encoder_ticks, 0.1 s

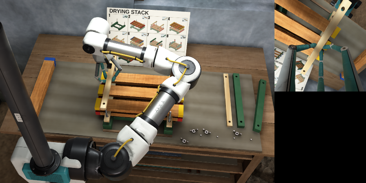R joints 109 37 -88 117 104 -97 -9, 520 -90 188, -1 -4 -100, 0 100 -4, 20, tips 0 -22 199, 9 10 197, -10 10 197. Torso joints 282. Base. Camera -348 -327 1302, 59 7 -81, 10 -99 -1
3290,2468,1045,3379,3236,948,1947,20,0,-22,199,9,10,197,-10,10,197,282,0,0,2048

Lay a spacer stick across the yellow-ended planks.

3284,2472,1041,3383,3228,951,1945,6,0,-10,195,6,3,195,-6,3,195,282,0,0,2048
